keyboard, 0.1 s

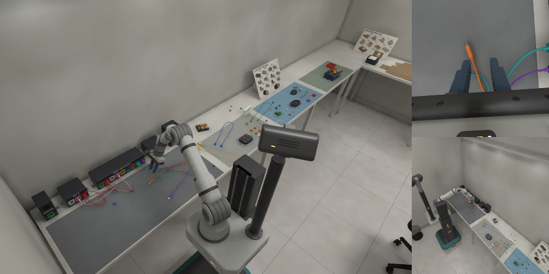R -278 1334 1163, -30 91 -28, -69 -1 73, 29. Base. Camera 1419, 4 66 75, 100 -6 0

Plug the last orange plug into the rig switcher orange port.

> d4 s3 q4
